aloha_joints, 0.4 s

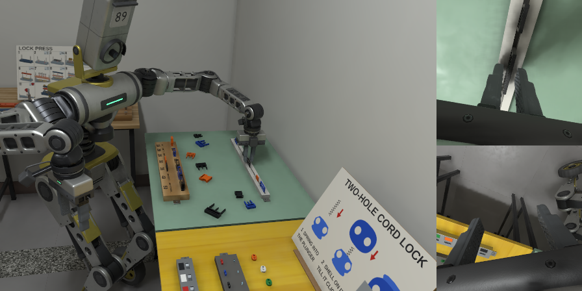R joints 138 77 -125 104 -78 99 -56, 381 -410 222, 0 0 -100, -98 17 0, 70. L joints 72 69 -81 90 -96 82 -26, 444 412 39, 0 0 -100, 73 68 0, 17. Torso joints 332. Base. Camera 995 -867 790, -43 78 -45, 86 51 7
[1.261, 1.204, -1.422, 1.565, -1.683, 1.429, -0.458, 0.15, 2.407, 1.344, -2.179, 1.808, -1.360, 1.737, -0.970, 0.64, 0.332, 0.000, 0.000, 0.000]

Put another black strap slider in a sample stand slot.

[1.246, 1.200, -1.426, 1.559, -1.690, 1.409, -0.459, 0.15, 2.406, 1.344, -2.179, 1.808, -1.360, 1.736, -0.970, 0.64, 0.332, 0.000, 0.000, 0.000]
